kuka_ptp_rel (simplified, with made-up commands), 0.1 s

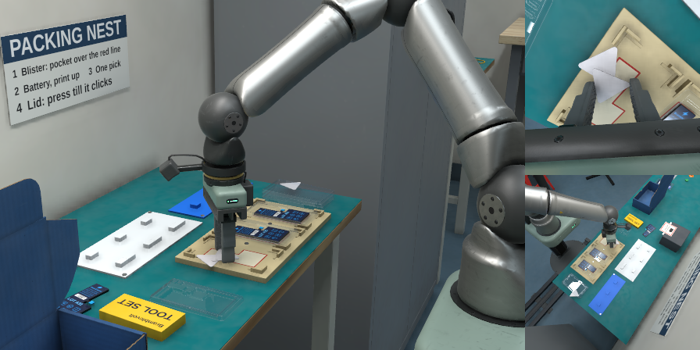R joints -144 -40 -112 115 -45 57 13, 471 123 23, 0 0 -100, 67 -74 0, 39. Torso joints 387. Camera -36 1035 527, 41 -85 -34, -90 -44 1

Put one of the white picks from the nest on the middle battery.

PTP_REL {A1 2.18, A2 0.35, A3 2.20, A4 -0.15, A5 0.56, A6 1.49, A7 -3.86}
GRIP(34.1)
